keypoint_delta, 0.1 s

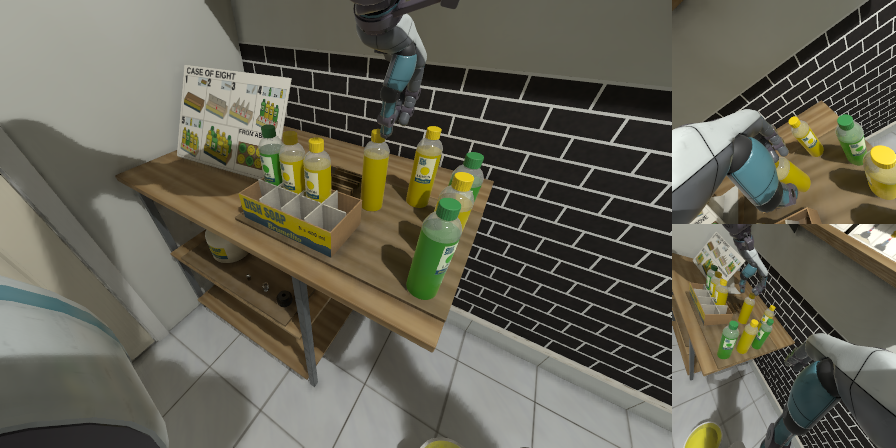R 377 108 115, 0 100 0, 1 0 100, 119, tips 21 -14 152, 30 130 154, 6 130 155. L 108 182 502, -2 100 1, -50 0 -86, 48, tips 21 -24 153, 30 -93 155, 6 -92 154. Base. Camera 451, 0 65 76, 100 0 0

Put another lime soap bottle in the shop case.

R500500500500500501499500501t500500500i500500500m500500500 L562499487496501501514499499t500500500i500500500m500500500 B500500500
